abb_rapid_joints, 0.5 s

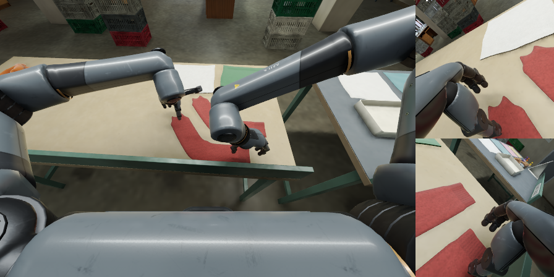R joints 107 51 -108 125 -92 94 -13, 359 -138 853, 0 0 -100, 24 -97 0, 70, tips 17 4 124, 27 90 125, 6 90 124, -16 90 121. L joints 73 62 -71 110 -129 87 -86, 544 142 856, 0 1 -100, -88 -48 -1, 70, tips 17 -4 124, 28 -90 125, 6 -90 125, -16 -90 121. Torso joints 561. Base. Head 0 58. Camera 120 0 1302, 53 0 -85, 0 -100 0
T_ROB_R: MoveAbsJ [106.7,51.1,-108.0,125.0,-92.3,94.0,-13.4], vmax, fine, tool0;
T_ROB_R: g_MoveTo 69.7;
T_ROB_R: Set_thumb [16.9,3.5,123.5];
T_ROB_R: Set_index [27.5,89.7,124.7];
T_ROB_R: Set_middle [5.6,89.8,124.2];
T_ROB_R: Set_ring [-16.4,90.0,121.2];
T_ROB_L: MoveAbsJ [72.9,62.4,-71.4,110.3,-128.6,86.6,-86.0], vmax, fine, tool0;
T_ROB_L: g_MoveTo 69.8;
T_ROB_L: Set_thumb [16.9,-3.6,123.7];
T_ROB_L: Set_index [27.5,-90.0,124.6];
T_ROB_L: Set_middle [5.6,-89.8,124.6];
T_ROB_L: Set_ring [-16.4,-89.7,120.9];
Set_torso [561.3];
Set_base [0.0,0.0,0.0];
Set_head [0.0,58.0];

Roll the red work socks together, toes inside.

T_ROB_R: MoveAbsJ [106.5,50.9,-108.0,125.0,-92.2,93.9,-12.9], vmax, fine, tool0;
T_ROB_R: Set_thumb [17.0,3.2,123.5];
T_ROB_R: Set_index [27.0,90.0,124.7];
T_ROB_R: Set_middle [5.6,90.0,124.2];
T_ROB_R: Set_ring [-16.0,90.3,121.2];
T_ROB_L: MoveAbsJ [72.9,62.3,-71.5,110.3,-128.9,86.6,-85.7], vmax, fine, tool0;
T_ROB_L: g_MoveTo 70.1;
T_ROB_L: Set_thumb [17.0,-3.4,123.7];
T_ROB_L: Set_index [27.0,-89.9,125.3];
T_ROB_L: Set_middle [5.6,-90.0,124.6];
T_ROB_L: Set_ring [-16.0,-89.9,120.9];
Set_base [0.2,0.0,0.0];
